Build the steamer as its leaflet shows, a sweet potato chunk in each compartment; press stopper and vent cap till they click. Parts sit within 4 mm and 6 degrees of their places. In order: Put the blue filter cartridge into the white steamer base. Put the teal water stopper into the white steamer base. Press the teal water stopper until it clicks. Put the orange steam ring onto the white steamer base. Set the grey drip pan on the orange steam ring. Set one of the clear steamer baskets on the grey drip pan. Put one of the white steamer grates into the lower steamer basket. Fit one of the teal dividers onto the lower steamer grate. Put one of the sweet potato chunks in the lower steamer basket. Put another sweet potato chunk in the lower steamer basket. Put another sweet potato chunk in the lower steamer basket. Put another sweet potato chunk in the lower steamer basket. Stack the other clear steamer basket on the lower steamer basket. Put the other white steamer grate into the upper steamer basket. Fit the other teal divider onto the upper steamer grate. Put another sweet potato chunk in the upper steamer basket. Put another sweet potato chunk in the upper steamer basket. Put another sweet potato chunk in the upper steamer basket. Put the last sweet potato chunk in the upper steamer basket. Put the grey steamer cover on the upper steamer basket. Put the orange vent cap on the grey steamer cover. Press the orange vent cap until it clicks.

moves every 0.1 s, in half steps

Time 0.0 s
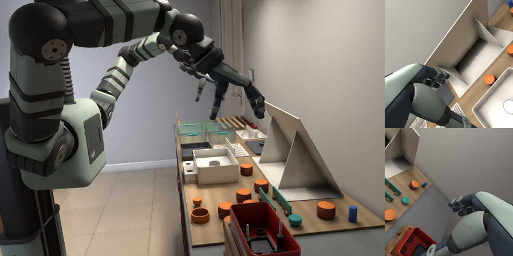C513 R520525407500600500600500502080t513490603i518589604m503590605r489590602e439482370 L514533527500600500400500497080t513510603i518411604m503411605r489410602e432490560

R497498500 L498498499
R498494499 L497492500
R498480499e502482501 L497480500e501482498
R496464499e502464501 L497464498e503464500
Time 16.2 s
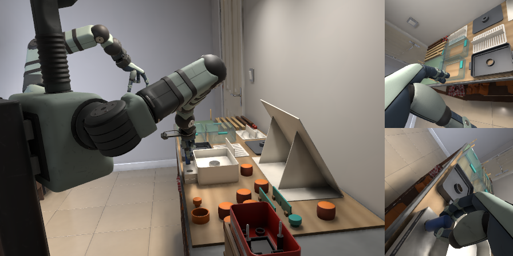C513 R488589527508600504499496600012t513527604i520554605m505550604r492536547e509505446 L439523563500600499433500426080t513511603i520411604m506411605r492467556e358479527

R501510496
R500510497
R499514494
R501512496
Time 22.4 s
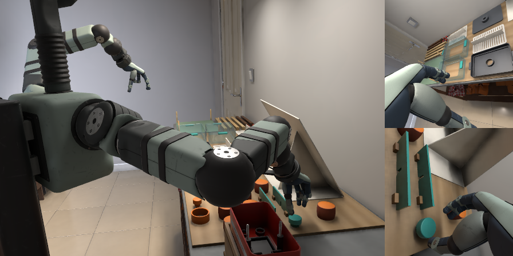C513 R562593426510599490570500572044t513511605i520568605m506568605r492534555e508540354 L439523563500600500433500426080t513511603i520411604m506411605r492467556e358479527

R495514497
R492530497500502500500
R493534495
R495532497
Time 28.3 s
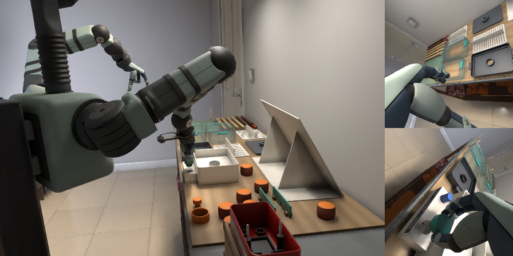C513 R489589508514599499499501600027t513519604i520560605m505558605r491536547e514501435 L439523563500600500433500426080t513511603i520411604m506411605r492467556e358480527

R500508497
Rt500511498i500494499m501495499
Rt500509498i500495499m501496499
hold
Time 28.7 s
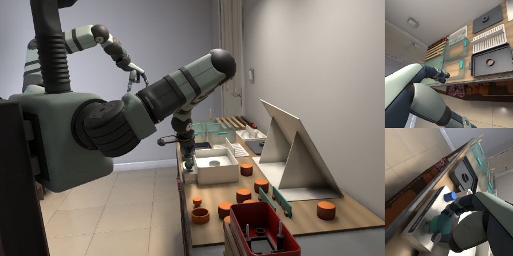C513 R489590508514599499499501600027t512519604i520560606m506559606r491536547e514501436 L439523563500600500433500426080t513511603i520411604m506411605r492467556e358480527

Rt501509498
R501498496i499495499
R501498496
hold
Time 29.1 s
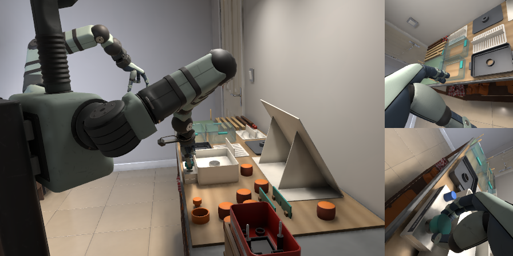C513 R489590508514599499499501600027t512519604i520559605m506559605r491536547e514501435 L439523563500600500433500426080t513511603i520411604m506411605r492467556e358480527

hold
R501502498
R501506498
R501508498
R500510497t502509498
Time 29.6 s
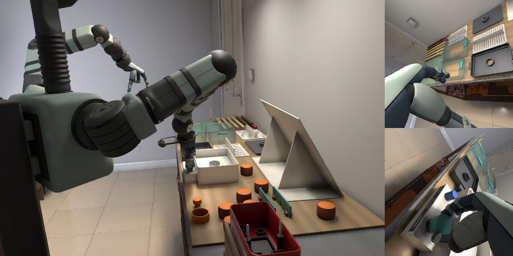C513 R490591508514599499499501600027t512519604i520559605m506559605r491536547e514502436 L439523563500600500433500426080t513511603i520411604m506411605r492467556e358480527

R500510497
R500510497
R500510497
R500510497
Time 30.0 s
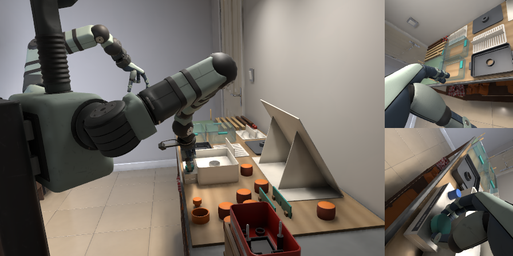C513 R490594508514599499499501600027t513519604i520560605m506559605r491536547e514504437 L439523563500600500433500426080t513511603i520411604m506411605r492467556e358480527

R500510497
R500510497
R500510497
R500498497500500500500t502513497i499495499m499495498
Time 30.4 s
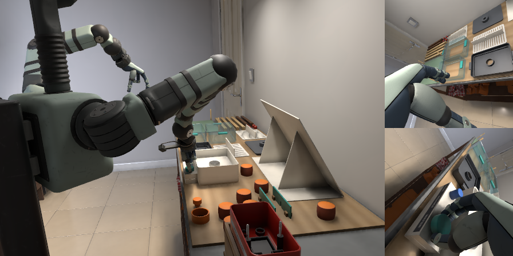C513 R490595508514599500499500600027t513518604i520559605m506558605r491536547e515505437 L439523563500600500433500426080t513511603i520411604m506411605r492467556e358480527

Rt502514497
hold
hold
hold
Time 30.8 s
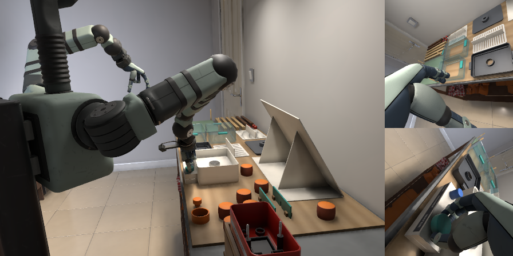C513 R490595508514599500499501600027t514519604i520559605m505558605r491536547e515505437 L439523563500600499433500426080t513511603i520411604m506411605r492467556e358480527

hold
Rt500510498m500496499
R500500497499500502500t500504500i500498500m500498500
Rt500499500i500501500m500501500
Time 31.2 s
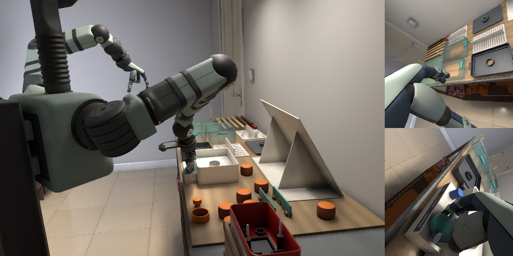C513 R490595508514599499499501600028t513518605i520560605m505558605r491536547e515504437 L439523563500600500433500426080t513511603i520411604m506411605r492467556e358480527

hold
Ri500501500m500501500
Rt500499500i500502500m500501500
Rt500498500i500504500m500503500
Rt500496500i500506500m500504500
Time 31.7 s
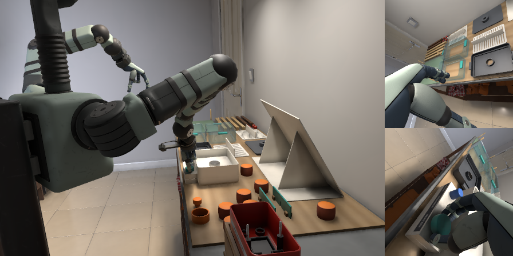C513 R490595508514599499499501600032t513516604i520562605m505560605r491536547e515505437 L439523563500600500433500426080t513511603i520411604m506411605r492467556e358480527

Ri500506500
Rt500498500
R500498497i500503500
R500484500
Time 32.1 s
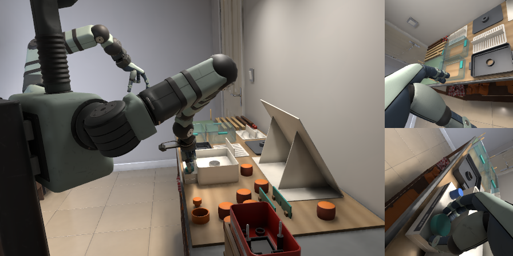C513 R490595508514599499499501600039t513513604i520567605m505564605r491536547e515504437 L439523563500600500433500426080t513511603i520411604m506411605r492467556e358480527

R500470503502500501500i500500501
R500476514501500508500i500498500m500501500r500499504
R501492526500500517500r501498505
R505502528499500519500m500501500r501498506
